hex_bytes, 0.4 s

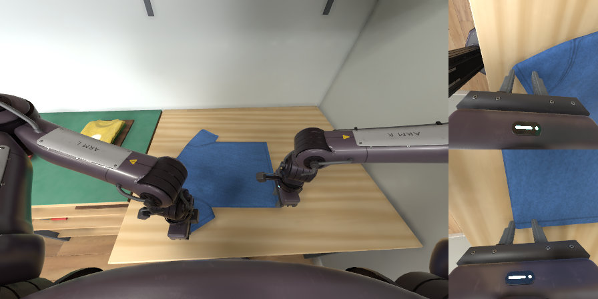R 195 540 214, 0 100 0, 1 0 100, 35. L -118 540 127, 0 100 1, 1 -1 100, 36. Base. Head 0 50. Camera 1370, 0 77 64, 100 0 0

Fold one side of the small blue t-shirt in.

7FC7FE808800800800ADE80B800803800800800B34800800800800800
